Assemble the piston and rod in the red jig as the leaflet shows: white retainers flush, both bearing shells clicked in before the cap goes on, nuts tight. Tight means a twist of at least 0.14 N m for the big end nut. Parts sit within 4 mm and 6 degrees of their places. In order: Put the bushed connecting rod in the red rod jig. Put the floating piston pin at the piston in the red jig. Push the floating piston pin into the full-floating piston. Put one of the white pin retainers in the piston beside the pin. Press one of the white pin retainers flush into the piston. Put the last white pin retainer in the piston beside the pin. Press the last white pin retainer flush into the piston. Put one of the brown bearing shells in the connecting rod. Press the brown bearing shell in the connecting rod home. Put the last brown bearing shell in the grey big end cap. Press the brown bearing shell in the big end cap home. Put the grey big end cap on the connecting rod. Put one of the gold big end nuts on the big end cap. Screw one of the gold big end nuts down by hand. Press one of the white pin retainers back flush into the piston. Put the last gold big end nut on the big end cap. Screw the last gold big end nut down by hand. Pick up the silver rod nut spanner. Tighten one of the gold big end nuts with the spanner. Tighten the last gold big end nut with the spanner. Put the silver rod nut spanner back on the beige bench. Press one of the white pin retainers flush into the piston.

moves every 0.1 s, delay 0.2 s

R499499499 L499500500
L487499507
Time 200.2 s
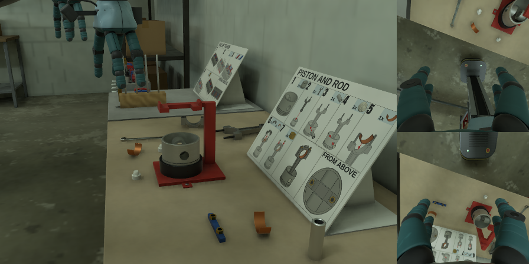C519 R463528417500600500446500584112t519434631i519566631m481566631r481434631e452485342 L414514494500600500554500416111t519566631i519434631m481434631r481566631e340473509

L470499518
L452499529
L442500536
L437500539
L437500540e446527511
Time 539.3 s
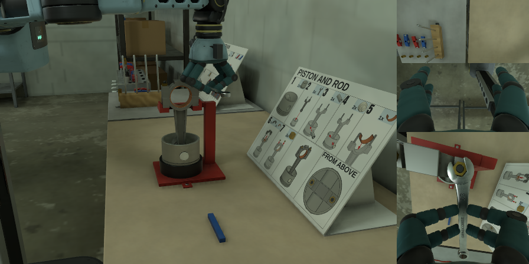C519 R506546452500600500591500542007t519488608i519512608m481511607r481489607e448493403 L433498600500600500523500403111t519566631i519434631m481434631r481566631e367476621

R485500496501522501500
R485500496500522500500
R487499497500519500500
R489499498500515500500
R493499499500510500500
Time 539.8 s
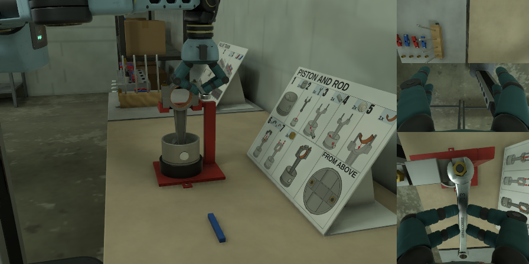C519 R500547451500600500599500511007t519488608i519512608m481511607r481489607e445493398 L433498600500600500523500403111t519566631i519434631m481434631r481566631e367476621

hold
hold
hold
hold
R497499499500503500500
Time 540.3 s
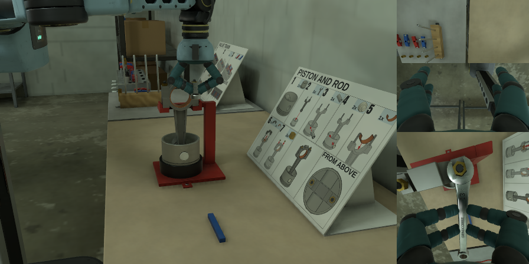C519 R499547450500600500600500502007t519488608i519512608m481511607r481489607e444493397 L433498600500600500523500403111t519566631i519434631m481434631r481566631e367476621

R494499499500507500500
R491499500500512500500
R488499500500517500500
R486499501500520500500
R486499501500521500500e495496495
R487500502500518500500
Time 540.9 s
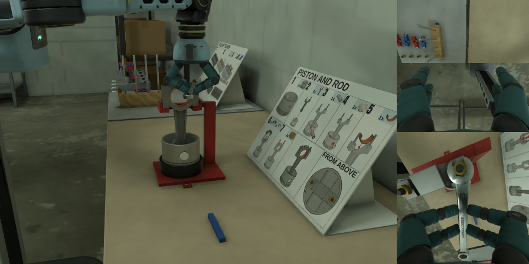C519 R497546450500600500599500489007t519488608i519512608m481511607r481489607e443493396 L433498600500600500523500403111t519566631i519434631m481434631r481566631e367476621

R490500502501514500500
R493500501501509500500
hold
R497499500500502500500
hold
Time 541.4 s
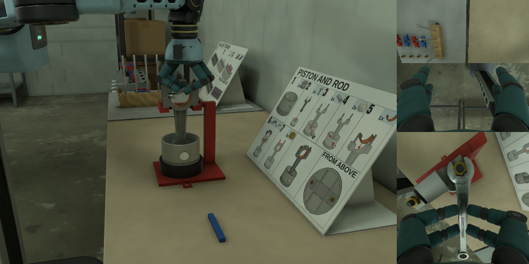C519 R493547451500600500595500469007t519488608i519512608m481511607r481489607e441493394 L433498600500600500523500403111t519566631i519434631m481434631r481566631e367476621

hold
hold
R501499498500496500500
R503499496500493500500
R503499493500493500500
R502499490
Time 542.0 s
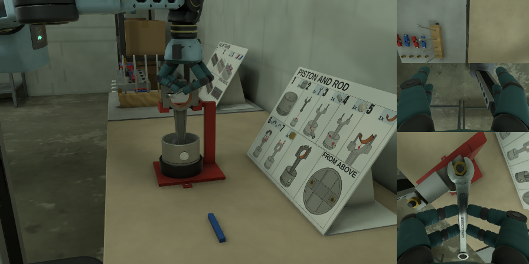C519 R493546451500600500595500468007t519488608i519512608m481511607r481489608e441493394 L433498600500600500523500403111t519566631i519434631m481434631r481566631e367476621

R500500488
R501500488500497499500
R508500490500487499500
R518499494500475499500
R525499499500465500500
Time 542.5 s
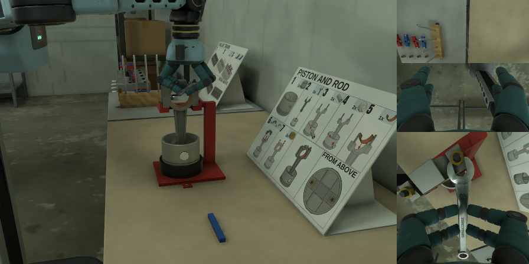C519 R494546447500600500597500475007t519488608i519512608m481511607r481489608e440493393 L432498600500600500523500403111t519566631i519434631m481434631r481566631e367476621

R529499503499459500500
R530500507499457500500
R530499510500456499500
R529499513500456499500e521498528
R528499516500457499500e518497528
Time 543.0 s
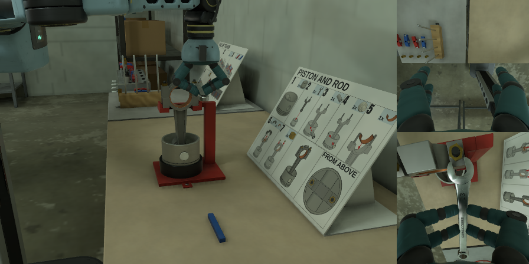C519 R503547447499600500599501516007t519488608i519512608m481511607r481489608e445493398 L433498600500600500523500403111t519566631i519434631m481434631r481566631e367476621

R523499515500463499500
R518499514500470499500
R511499509500481499500
R505499505
R501499501500496499500
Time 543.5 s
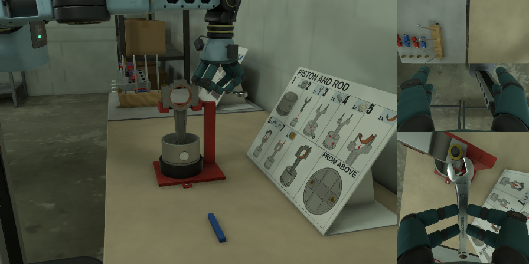C519 R514547453499600500575501567007t519488608i519512608m481511607r481489608e452493409 L433498600500600500523500403111t519566631i519434631m481434631r481566631e366475621

R499499500
hold
hold
R498499499500501500500
R497499499500503500500
